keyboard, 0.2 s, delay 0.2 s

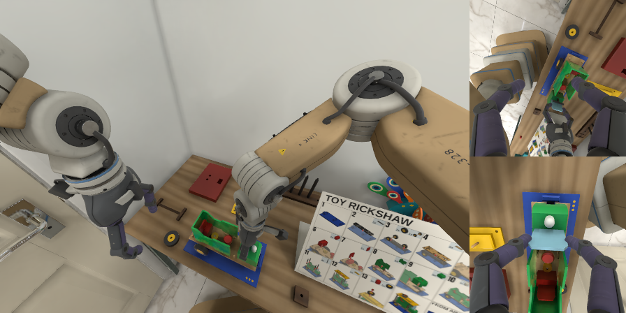R 44 508 187, 2 100 3, -39 4 -92, 45, tips 0 -31 146, 0 32 146. L -182 316 145, 1 100 1, -4 -1 100, 65, tips 0 42 146, 0 -40 147. Base. Head -7 41. Camera 1412, 0 66 75, 100 0 0

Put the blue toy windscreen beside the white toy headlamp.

R> z9 thumb 0 -4 0 index 0 4 0
